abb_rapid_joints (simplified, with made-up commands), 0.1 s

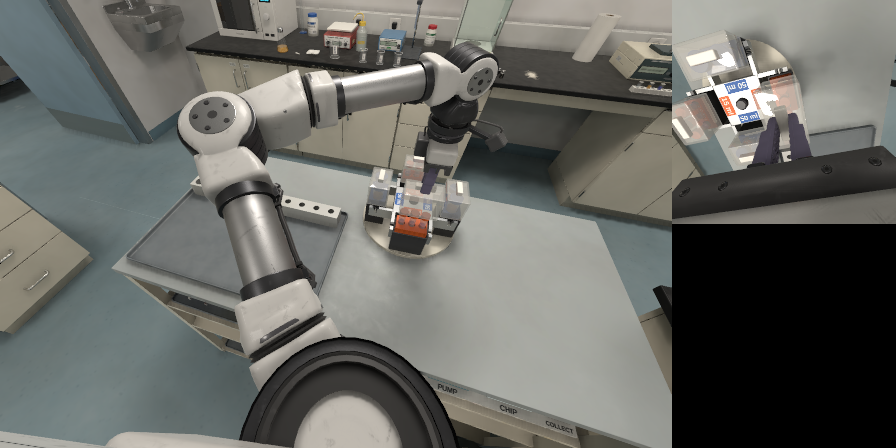R joints -38 109 81 105 70 94 30, 688 -142 234, 0 0 -100, -99 16 0, 13. Torso joints 672. Base. Head 6 50. Camera 246 8 609, 64 7 -77, 11 -99 0
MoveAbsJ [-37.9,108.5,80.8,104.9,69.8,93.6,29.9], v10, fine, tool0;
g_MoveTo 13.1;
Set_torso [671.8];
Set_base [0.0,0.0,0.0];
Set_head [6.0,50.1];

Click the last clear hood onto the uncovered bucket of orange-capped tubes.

MoveAbsJ [-38.1,108.1,81.4,105.5,70.4,93.0,29.3], v30, fine, tool0;
g_MoveTo 0.1;
Set_base [0.1,0.1,0.0];
